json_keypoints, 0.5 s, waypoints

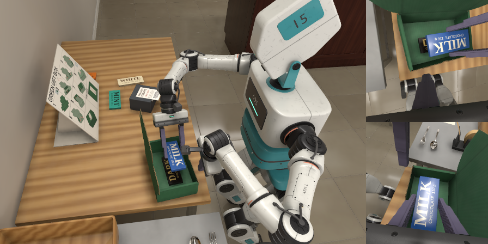R 453 56 117, -5 54 -84, 99 14 3, 58. L 360 144 130, 3 -34 -94, 9 -94 34, 0. Base. Camera 552 771 1018, -12 -69 -71, -99 14 4
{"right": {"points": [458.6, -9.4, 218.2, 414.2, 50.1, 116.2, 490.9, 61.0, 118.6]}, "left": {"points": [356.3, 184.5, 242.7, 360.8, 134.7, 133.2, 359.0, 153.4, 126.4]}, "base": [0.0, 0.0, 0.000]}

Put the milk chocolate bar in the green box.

{"right": {"points": [463.5, -10.1, 163.2, 422.1, 49.8, 61.3, 492.9, 59.9, 63.6]}, "left": {"points": [356.2, 184.7, 242.8, 360.7, 134.8, 133.3, 358.9, 153.6, 126.5]}, "base": [0.1, 0.2, 0.000]}
